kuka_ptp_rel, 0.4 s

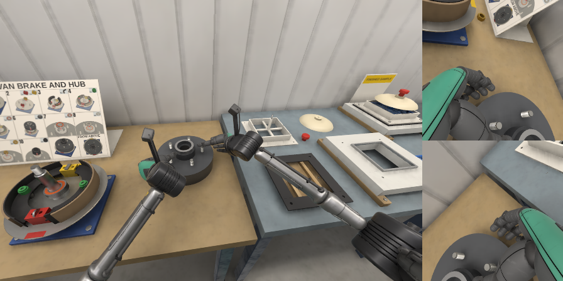R joints 41 35 -43 105 22 -58 125, 617 -77 89, 45 76 -47, 67 -64 -38, 74, tips 15 2 124, 21 91 125, 4 91 125, -13 92 121, -27 91 109. L joints 25 10 -39 113 -28 -93 148, 555 86 88, 84 -29 -46, -11 -92 37, 74, tips 15 -2 124, 21 -91 125, 4 -92 125, -12 -92 122, -27 -93 108. Torso joints 229. Base. Head -8 32. Camera 151 -13 489, 76 -12 -64, -14 -99 2

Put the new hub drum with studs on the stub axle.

R: PTP_REL {A1 -1.86, A2 -1.29, A3 -1.11, A4 -3.49, A5 -2.60, A6 4.05, A7 0.35}
R: GRIP(74.1)
L: PTP_REL {A1 -1.02, A2 1.30, A3 -1.23, A4 -3.44, A5 -0.14, A6 3.71, A7 3.68}
